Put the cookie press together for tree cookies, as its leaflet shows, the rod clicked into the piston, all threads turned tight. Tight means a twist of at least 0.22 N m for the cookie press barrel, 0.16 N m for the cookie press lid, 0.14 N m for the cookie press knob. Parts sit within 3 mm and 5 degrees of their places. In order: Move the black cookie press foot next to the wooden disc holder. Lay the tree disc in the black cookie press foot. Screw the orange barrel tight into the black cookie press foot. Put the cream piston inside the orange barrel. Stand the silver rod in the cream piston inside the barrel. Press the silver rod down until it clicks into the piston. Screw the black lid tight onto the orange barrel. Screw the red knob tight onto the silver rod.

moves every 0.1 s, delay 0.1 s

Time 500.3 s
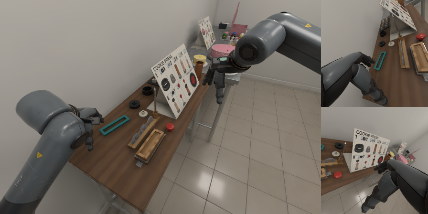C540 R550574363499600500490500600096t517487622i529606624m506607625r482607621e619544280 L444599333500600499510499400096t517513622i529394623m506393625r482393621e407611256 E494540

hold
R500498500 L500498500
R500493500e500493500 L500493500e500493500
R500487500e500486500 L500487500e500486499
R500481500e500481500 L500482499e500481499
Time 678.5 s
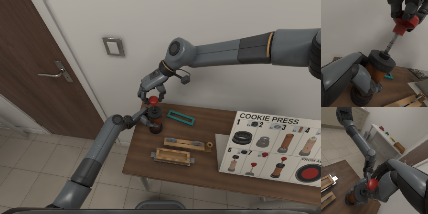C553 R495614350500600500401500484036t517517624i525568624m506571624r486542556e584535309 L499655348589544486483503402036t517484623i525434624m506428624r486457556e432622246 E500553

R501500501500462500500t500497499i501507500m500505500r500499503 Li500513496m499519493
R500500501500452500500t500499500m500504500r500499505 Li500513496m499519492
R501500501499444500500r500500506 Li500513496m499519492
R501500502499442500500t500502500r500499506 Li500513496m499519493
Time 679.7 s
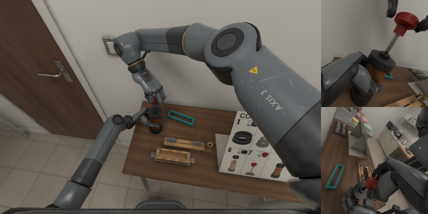C553 R495614350500600500576500435043t517517623i526576624m506576624r487540567e536539312 L499655348589544486483503402036t517484623i525434624m506428624r486457556e432622246 E500553

R501499502499443500500 Li500513496m499519493
R501499501499443500500 Li500513496m499519492
R500500501500443500500e515464493 Li500513496m499519492
R499500501500443500500 Li500513496m499519493
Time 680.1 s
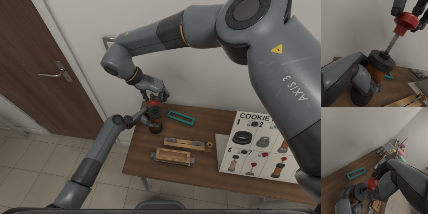C553 R495614351500600500599500516043t517517623i526576624m506576624r487540567e539525310 L499655348589544486483503402036t517484623i525434624m506428624r486457556e432622246 E500553

R499500500499443500500 Li500513496m499519493
R499500500499443500500 Li500513496m499519493
R499500500499443500500 Li500513496m499519492
R499500500499443500500 Li500513496m499519492
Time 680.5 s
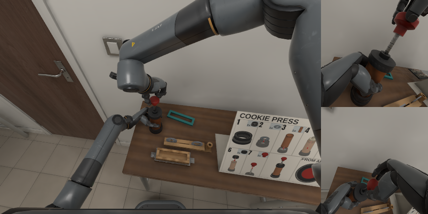C553 R495614351500600500551500586043t517517623i526576624m506576624r487540567e550513308 L499655348589544486483503402036t517484623i525434624m506428624r486457556e432622246 E500553

R499501499499446500500e540492494 Li500513496m499519493
R500501499499453500500 Li500513496m499519493
R500501499499458500500e528499495 Li500513496m499519493
R500501500499470501500 Li500513496m499519492
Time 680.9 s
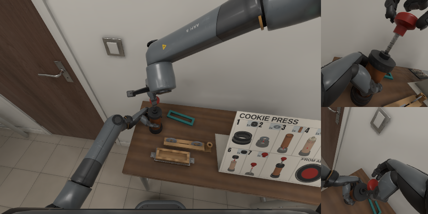C553 R494614350501600500473500596043t517517623i526576624m506576624r487540567e566509305 L499656348589544486483503402036t517484623i525434624m506428624r486457556e432622246 E500553

R500500502499487501500 Li500513496m499519492
Re500499499 Li500513496m499519493
Li500513496m499519493
Li500513496m499519493
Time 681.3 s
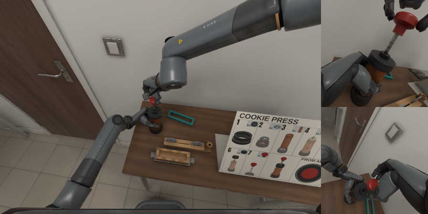C553 R494613350500600500448500585043t517517623i526576624m506576624r487540567e571509304 L499655348589544486483503402036t517484623i525434624m506428624r486457556e432622246 E500553

Li500513496m499519492
Li500513496m499519492
R501500500500501500500t500505500i500496500m500496500 Li500513496m499519492
R500500500500502500500 Li500513496m499519493
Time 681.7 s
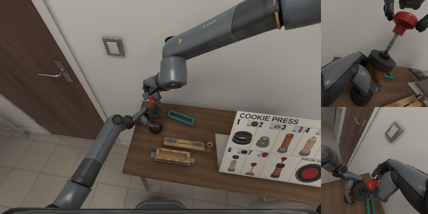C553 R494613350500600500448500586043t517517623i526576624m506576624r487540567e570509304 L499655348589544486483503402036t517484623i525434624m506428624r486457556e432622246 E500553

R500500501500503500500i500496500m500496500 Li500513496m499519493
R500500501500503500500t500498500i500496500m500496500 Li500513496m499519493
R500500500501503500500i500496500m500501500 Li500513496m499519492
R500500500501503500500i500496500m500501500 Li500513496m499519492
